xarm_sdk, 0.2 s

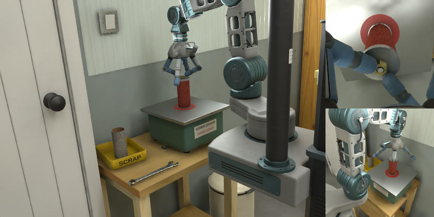R 517 -66 269, 0 0 -100, 81 59 0, 17, tips 0 -18 127, 124 0 138, 0 18 127, -124 0 138. Camera -452 820 566, 75 -59 -30, -64 -77 -8
arm.set_servo_cartesian([517.4, -65.8, 268.9, 180.0, -0.1, 126.1])
arm.set_gripper_position(91)
arm.move_thumb(0.0, -17.8, 127.2)
arm.move_index(124.1, 0.0, 138.1)
arm.move_middle(0.0, 18.3, 127.4)
arm.move_ring(-123.8, 0.0, 138.3)

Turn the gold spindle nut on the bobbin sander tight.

arm.set_servo_cartesian([516.5, -65.6, 268.8, 180.0, -0.1, 152.6])
arm.move_thumb(0.0, -17.9, 127.1)
arm.move_index(123.0, 0.0, 138.7)
arm.move_middle(0.0, 17.8, 127.3)
arm.move_ring(-124.5, 0.0, 137.6)
